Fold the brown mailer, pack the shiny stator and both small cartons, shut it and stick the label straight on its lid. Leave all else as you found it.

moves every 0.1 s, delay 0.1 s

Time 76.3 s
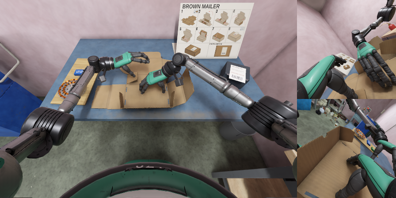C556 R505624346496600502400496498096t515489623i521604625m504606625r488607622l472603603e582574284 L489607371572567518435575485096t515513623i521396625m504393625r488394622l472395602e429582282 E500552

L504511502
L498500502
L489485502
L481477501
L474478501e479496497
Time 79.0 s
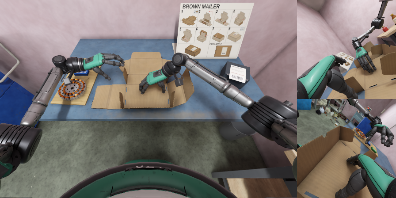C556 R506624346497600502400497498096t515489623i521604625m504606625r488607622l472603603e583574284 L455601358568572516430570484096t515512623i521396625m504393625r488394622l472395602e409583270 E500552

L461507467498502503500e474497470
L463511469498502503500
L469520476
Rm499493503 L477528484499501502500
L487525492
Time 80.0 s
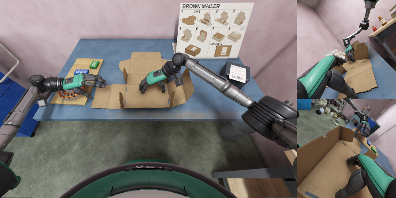C556 R506624346496600502400497497096t515489623i521604625m504606625r488607622l472603603e582574284 L434615340563577513425564485096t515512623i521396625m504393625r488394622l472395602e397583253 E500552

hold
Rm500493502
hold
Lt500502499
hold
L503503502
L506504502
L507505502
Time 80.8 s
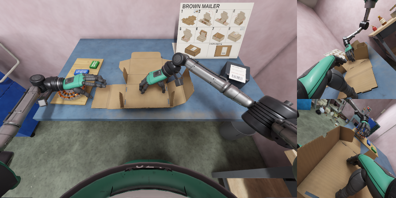C556 R506624346497600502400497498096t515489623i521604625m504607625r488607622l472603603e582574284 L435615340562577513425564485096t515513622i521396625m504393625r488394622l472395602e397583254 E500552

L508506502
L508506502t500498501
L508506502t500496501
L509506502t500494501
L509506502
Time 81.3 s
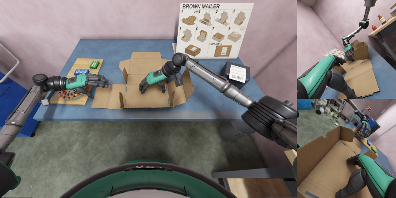C556 R506624346497600502400497498096t515489623i521604625m504606625r488607622l472603603e582574284 L438615340561578513424563485096t514517620i521396625m504393625r488394622l472395602e398583253 E500552

Rt501503500 L507504502t501496501
L505501501t501498502
Rt501503501 L504498501t501498502
L503496502
L502496502t502498501
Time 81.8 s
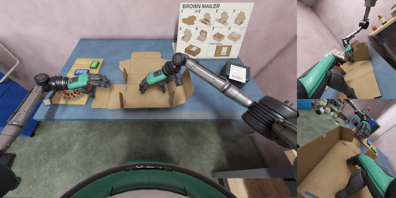C556 R506624346497600502400497498096t515489622i521604625m504606625r488607622l472603603e583574284 L440614340562577513424563485096t514517620i521396625m504393625r488394622l472395602e398584253 E500552

Lt501498502
Lt501497502
Lt500497502
hold
L499501502
L491497502
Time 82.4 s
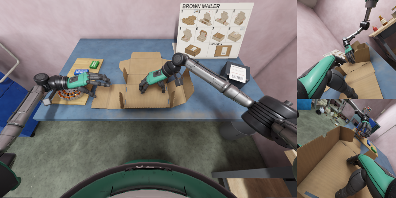C556 R505624346497600502400497497096t515489623i521604625m504606625r488607622l472603603e582574284 L440613340563577513425564485096t515512623i521396625m504393625r488394622l472395602e398584253 E500552

L481494501
L483499501
L493507502
Rt500503500 L500510502
L501509502
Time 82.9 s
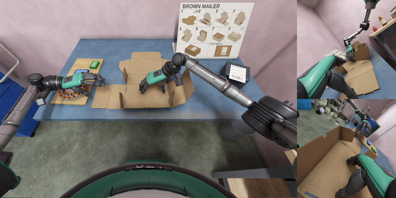C556 R506624346497600502400497497096t515489623i521604625m504606625r488607622l472603603e583574284 L434613340563577513425564485096t515512623i521396625m504393625r488394622l472395602e397583253 E500552

Rm500493503 L500506502e499498502
Rt500503501
hold
Rt500503501
hold
hold
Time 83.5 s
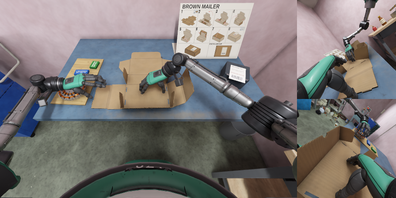C556 R505624346496600502400496498096t515489623i521604625m504606626r488607622l472603603e582574284 L434615340563577513425564485096t516512623i521396625m504393625r488394622l472395602e397582254 E500552

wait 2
L504505502
Rm500493502 L507506502
L509507502t499500500
Rm500493502 L510507502
L510508502t499497501
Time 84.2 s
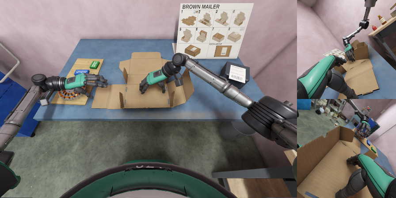C556 R506624347496600502400496498096t515489623i521604625m504606625r488607622l472603603e582574284 L436615341561578513424563485096t515516621i521396625m504393625r488394622l472395602e398583254 E500552

Rm500493502 L510508501t500495501
L511508501500501497500t500492502
Rt501503501 L510508502t501491502
L508505502t502493502
L506502502
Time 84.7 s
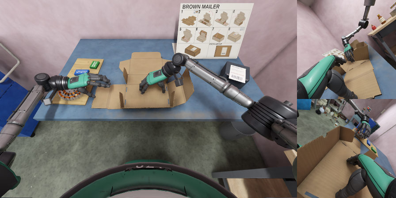C556 R506624347496600502400497498096t515489623i521604625m504606625r488607622l472603603e583574284 L439615341561578513423562485096t514514622i521396625m504393625r488394622l472395602e398583254 E500552

L506499502t502493503
Rm500494502 L506496502t503492503
Lt503490503
Rm500494502 Lt503488504
L503500501t503486504
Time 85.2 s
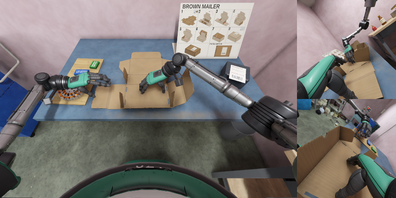C556 R506624346497600502400497498096t515489623i521604625m504606625r488607622l472603603e583574284 L440614340562578513424563485096t513518621i521396625m504393625r488394622l472395602e398584253 E500552

Lt504485505
Lt504484505
L503499502t505483505
Rm499495503 L503497502t505483505
L503494502t505482505
Rt500503500 L506491502t505482505
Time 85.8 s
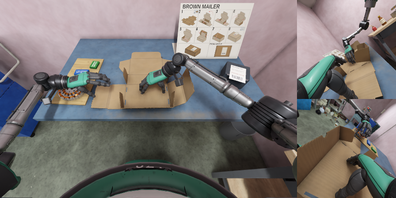C556 R506624346497600502400497498096t516489623i521604625m504606625r488607622l472603603e583574284 L440613340562577513424563485096t514516622i521396625m504393625r488394622l472395602e398583253 E500552

L508489502t505481505
L510489501
L512489501500500497500t505480505
Rt501504501 L514489501500500495500t505479505
L515490502500500494500
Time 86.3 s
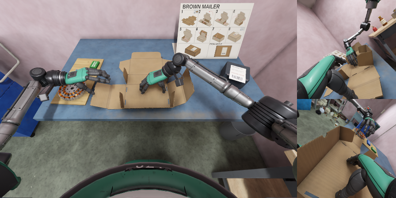C556 R506624346496600502400496498096t515489622i521604625m504606625r488607622l472603603e583574284 L441607341562578513424563486096t514516622i521396625m504393625r488394622l472395602e397582253 E500552

L518492502500500493500t505477506
L521493502500499492500t506475506
L524496501500499491500t505473507
L527499501500500491500t506471507e510510498
L529505501501501490500t506470507e512511499
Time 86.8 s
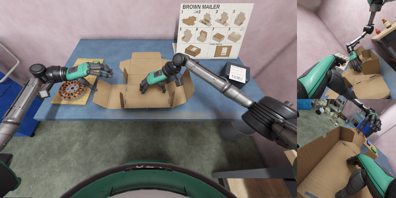C556 R506624347496600502400496498096t515489622i521604625m504606625r488607622l472603603e583574284 L448599341566574515428567486096t514518621i521396625m504393625r488394622l472395602e398583253 E500552

L529512502500501490500e516514498
L525513503500500492500t503496500
L517505503t498515498
L512504501t496521496
Rm499494501 L508504501t496520496
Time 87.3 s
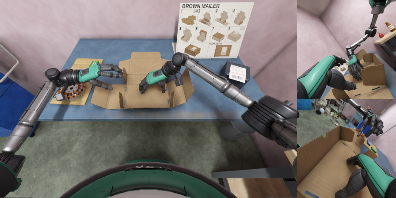C556 R505624346496600501400497497096t516490623i521604625m505607626r488607622l472603603e582574284 L459600340572568514433573487080t520489627i521396625m504393625r488394622l472395602e402587252 E500552

L504503502
L500495502
L497476502499500502500t499502499
L489467502499500504500
Rm499494503 L473476502499500505500
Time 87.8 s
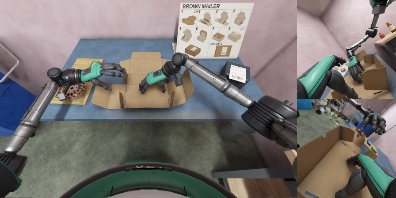C556 R506624346497600501400497497096t516489622i521604625m504607624r488607622l472603603e582574284 L461596340572568514434574487096t516512623i521396625m504393625r488394622l472395602e402587252 E500552

L460494502499500505500
L456513502498500504500
L462528501498500504500e492493499
Rm500494503 L473540501499500504500
L489544502499500504500
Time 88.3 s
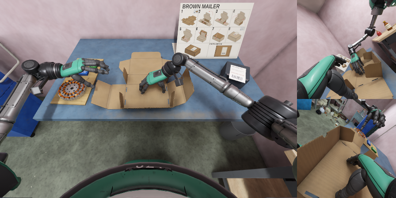C556 R506624346497600502400497497096t515489622i521604625m504607625r488607622l472603603e582574284 L443596340566574513428567485096t515512623i521396625m504393625r488394622l472395602e395581252 E500552

Rt500504501 L510541502
L519531502
L513516502500500501500
L503505502
hold
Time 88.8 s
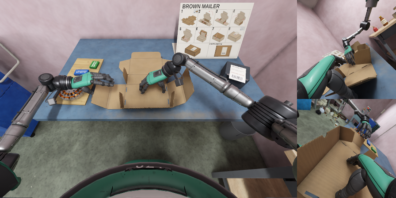C556 R506624346497600502400497498096t516489623i521604625m504607625r488607622l472603603e582574284 L444614340563576513425565485096t515512623i521396625m504393625r488394622l472395602e400585253 E500552

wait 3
Rm499493502
hold
hold
L509500505500505499500
L523500511500512497500
L529500511500512497500
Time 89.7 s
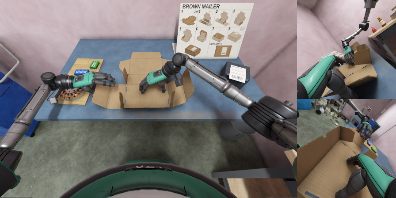C556 R506624346497600502400497498096t515489623i521604625m504606625r488607622l472603603e583574284 L447613342565576510425566489096t515513623i521396625m504393625r488394622l472395602e401585255 E500552

L525501507500506499500
Rt500504501 L516498503
L508491501t500498501
L507487501t500494502
Rt500504501 L508486502t501492503e496497500
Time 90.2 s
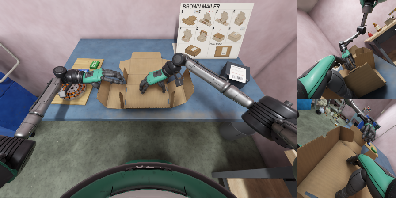C556 R506624346496600502400496497096t515489622i521604625m504606625r488607622l472603603e583574284 L457611343566575505425566496096t514519620i521396625m504393625r488394622l472395602e406585262 E500552

Rm499494502 L508484503500500497500t501489503
L509482502500500492500t501488504
L511482502500500489500t501487504
L513484502500500489500t501487504
Rm500495502 L515486502500500489500t501486504
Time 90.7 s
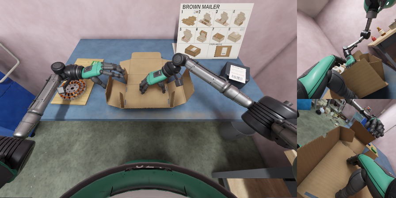C556 R506624346496600502400497497096t515489622i521604625m504606625r488607622l472603603e583574284 L460601344573568505432573496096t515517621i521396625m504393625r488394622l472395602e406585262 E500552

L517489502500500488500t501486504
L516497502500500489500t500491502
L511506502500500493500
L510505502500500496500t500501499
L513499502t500502499
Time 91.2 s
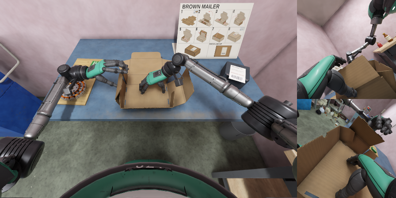C556 R505624346497600502400497498096t515489623i521604625m504607625r488607622l472603603e582574284 L467597343582557505443582497095t515505624i521396625m504393625r488394622l472395602e410588262 E500552

L517496502t500503499
Rm500494503 L518497502
Rt500503500 L507500502
L491503502
Rt500503501m499494503 L479507501
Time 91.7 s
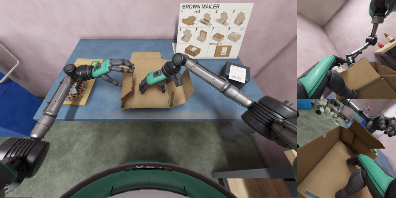C556 R506624346497600502400497498096t515490622i521604625m504607625r488607622l472603603e582574284 L472596343582556505444583497096t515509623i521396625m504393625r488394622l472395602e413590262 E500552

Rt500502501 L477510501
L484494502500500501500e489494500
L493468503499500505500t500498501i500501500m500501500
L502457503499500512500t500494502i500506501m500506500r500506500l500504502
Rm499495502 L508464503499500519500t500495501i500511500m500512500r500511500l500509505
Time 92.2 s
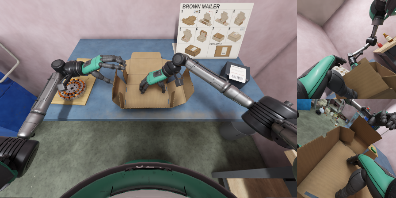C556 R506624346496600502400496498096t515489623i521604625m504606626r488607622l472603603e583574284 L464589343579561505439579496096t515508624i521398625m504394625r488394622l472396602e408587262 E500552

Rt500503500 L510474507498500524500t500498500m500512500r500511500l500508504
L509481511498500527500i500504498m500512500r500511500l500506503
L506491521498501527500i500506499m500512500r500511500l500507503
L502503533499502527500i500511500m500512500r500511500l500508503
Rm500494502 L499510542499502527500i500513500m500512500r500511500l501511502
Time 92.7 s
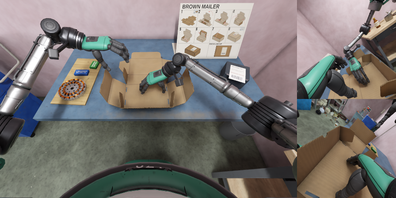C556 R506624346496600502400497498096t515489622i521604625m504607625r488607622l472603603e582574284 L468579349543590502410543495078t515505624i521411625m504413625r488412622l472407608e402573274 E500552

L499514546499502526500i500512500m500512500r500511500l501512501
L502520547500501523500i500512500m500512500r500512500l500511500
L506526548500501519500t500491501i500502500m500500499r500506500
L506522537500500513500t500496500i500501500m500501500l500499500
L504512518501500506500t500492500i500503500m500502500r500503500l500502500
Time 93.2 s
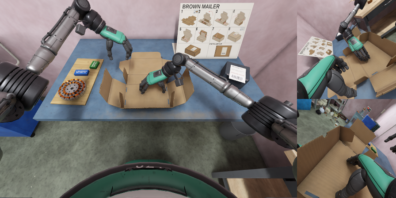C556 R506624346497600502400497498096t515489622i521604625m504607625r488607622l472603603e582574284 L468589373503600499400503497060t515501624i521426625m504426625r488427622l472423610e420556296 E500552

Rm499493502 Lt500490500l500503500
Lt500487500l500503499
Lt500486500l500503500
Lt500487500l500503500
Lt500494500i500503500m500502500
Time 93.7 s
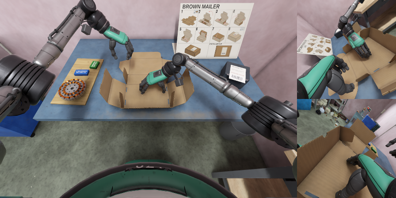C556 R506624346497600502400497498096t515489622i521604625m504607625r488607622l472603603e582574284 L468591375500600500400500497041t515486624i521430625m504430625r488429622l472426609e425553299 E500552

Lt501481496i500510497m500506498l500501500
L500504502t502469490i500517495m500509497
L500521502t499500500i500497500m500498500
L500541501t499509503m500495502
L500552500
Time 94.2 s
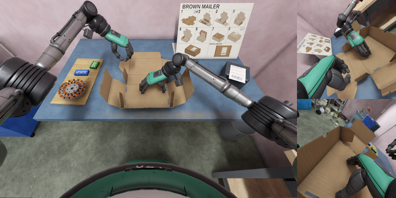C556 R506624346497600502400497498096t515489622i521604625m504607625r488607622l472603603e582574284 L468597375500600500400500497014t516465621i521438623m504434624r488430622l472427609e425555299 E500552

L500550501
L501533501
L500513502
L500502502
Lt500497500m500503500r500503500l500502500
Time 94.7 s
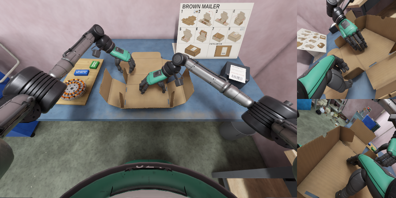C556 R506624346497600502400497497096t515489622i521604625m504607625r488607622l472603603e582574284 L468614375500600500400500497031t515476624i521431625m504430625r488430622l472427609e429560297 E500552

Lt500495500i500503501m500505500r500506500l500505500
Lt500495500m500505500
Lt500495500i500504500m500505500r500506500l500505500
Lt500496500i500506500m500505500r500506500l500506500
Lt500496500i500506500m500505500r500506500l500506500
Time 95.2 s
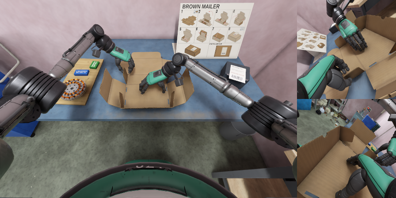C556 R506624346497600502400497497096t515489622i521604625m504607625r488607622l472603603e582574284 L468614375500600500400500497021t515471624i521434626m504435625r488436622l472432609e429560297 E500552

Lt500496500i500505500m500506500r500506499l500506500
Rm500492503 Lt500496500i500506500m500506500r500506499l500506500
Lt500496500i501506500m500506500r500506500l500506500
Lt500496500i500506500m500506500l500506500
Lt500495500i500507500m500505500r500504500l501505500
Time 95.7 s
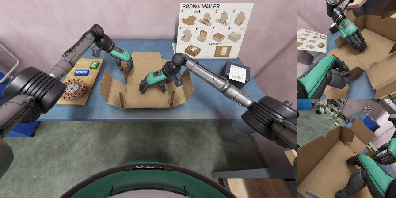C556 R506624346496600502400497498096t515489622i521604625m504607625r488607622l472603603e582574284 L468614375500600500400500497005t515465624i521443626m504445626r488446622l472443610e429560297 E500552

Lt500495500
Rm499492502 Lt500498499i500502499m500502499r500505500l500505500
Lt500493497i500503498m500503498
Lt501487495i500505497m500504497
R503516499 Lt501484494i500504497
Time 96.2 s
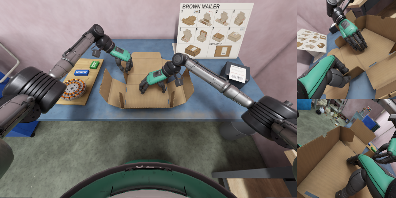C556 R506624346497600502400497498096t515489622i521604625m504607625r488607622l472603603e582574284 L468614375500600500400500497000t515463624i521449626m504448625r488452622l472450610e429560297 E500552

Lt501483494i500505497m501505498r500501500l501501500
L500498499502500500500i499507497
L501494494504500500500t501486496i499508497e479510491
L500492490505500500500i499509497m500507497e473511486
L500491486505500500500
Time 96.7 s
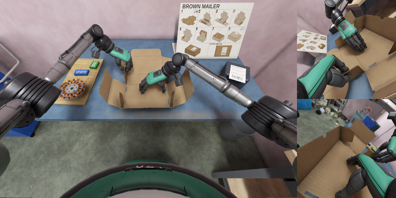C556 R505624346497600501400497497096t516489622i521604625m504607625r488607622l472603603e582574284 L468612373500600504400500497000t515461624i521448626m505447626r488453622l473451610e425563295 E500552

L500492483506500500500
L501493480507500500500t503485495i499507497
L503495478507498503500
Rt499503501m499492503 L506498477507495507500
L508503477506491510500
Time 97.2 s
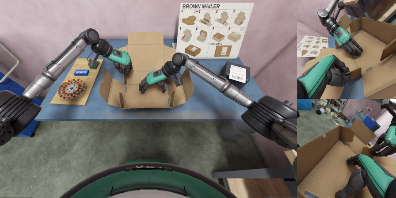C556 R506624346497600501400497497096t516489622i521604625m504607625r488607622l472603603e582574284 L469607363496598519400497494000t514462625i521448625m504448626r487453622l473451610e410569284 E500552

L509507477506488511500
L509512479505486509500
L508515481505486506500
R503516499 L505518482505487503500t502483494m501505498r500498501
L503520484504490501500
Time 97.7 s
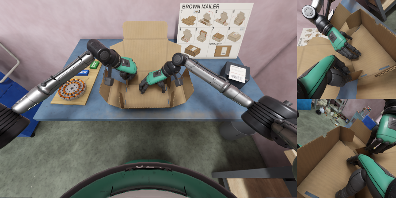C556 R505624347497600502400497497096t515489622i521604625m504607625r488607622l472603603e582574285 L474607353476592532405485471000t516463625i521449625m504449625r488455620l473451610e403571278 E500552

L499518491501494500500t500484494i500507497m500504498r500498502
hold
L496511502497498500500
L496511503
hold
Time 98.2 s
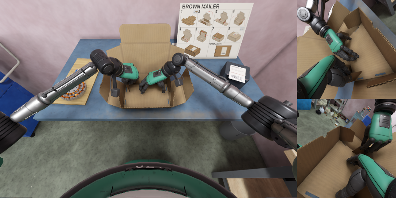C556 R505624347497600502400497498096t515489622i521604625m504607625r488607622l472603603e582574285 L475609350474590535408487464000t517464625i522450625m504451625r489457618l473451610e401574274 E500552

hold
Rt501503500 Li499505498r499495504
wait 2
R505493498498501496500 L496510503
R507472496498503496500m500491502
R506459496499509498500t500498501m501496500e519485500
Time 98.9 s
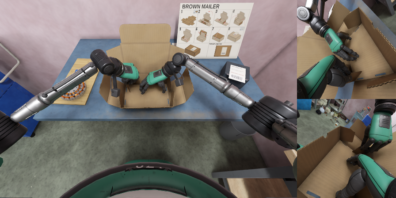C556 R507623345498600501400498498096t515491622i521604625m503604627r488607622l472603603e583573284 L475609349474590535408487464000t517464625i521450625m504451625r489457618l473451610e402574273 E500552

R506462493499515499500t500496500m501505498 L495510501
R507470490499520499500t500496500m500507498
R507477489499525500500
R507482490500527500500m500503499 Li499506498r499496504
R507484490500527500500
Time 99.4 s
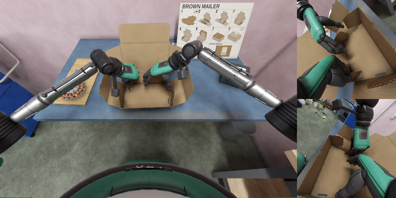C556 R511605340500600500404500529096t515488623i521604625m504605626r488607622l472603603e595568280 L475609349474590535408487464000t518463625i521450625m504451625r489457618l473451610e402574273 E500552

R507489491499527500500
R507494493499528500500
R506500495499528500500
R506502496500527500500
R506503496500527499500
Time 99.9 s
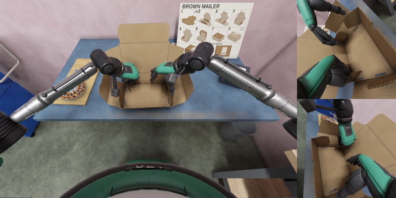C556 R515599335499600500431499573096t515487623i521604625m504606625r488607622l472603603e602568273 L475609349474590535408487464000t518463625i521450625m504451625r489458618l473451610e402574273 E500552

R506503496499527499500
R506504496499527500500
R506504496500528499500e492508501
R506503495500528499500e490508504
R506503496499527499500
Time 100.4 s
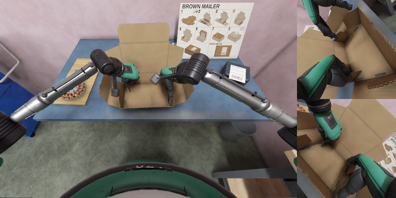C556 R519601333499600501476499597096t515487623i521604625m504606625r488607622l472603603e600572271 L475609349474590535408487464000t518463625i521450625m504451625r489458618l473451610e402574273 E500552

R506504496499527499500
R505504496499525499500
R503503498499516499500
hold
R499501501
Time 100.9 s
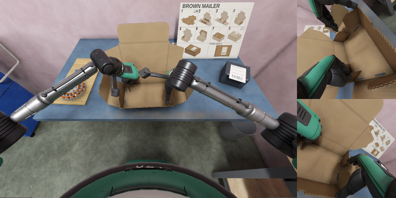C556 R522602330500600501521500598096t515487623i521604625m504606625r488607622l472603603e593577273 L475609349474590535408487464000t518463625i521450625m504451625r489458618l473451610e402574273 E500552

hold
R499501501500500500500
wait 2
Rt500497499i500506497m500502499r500501499
Rt500489495i500514493m500509495r500505497l500503498
Rt500482489i500523486m500518489r500514492l499509494
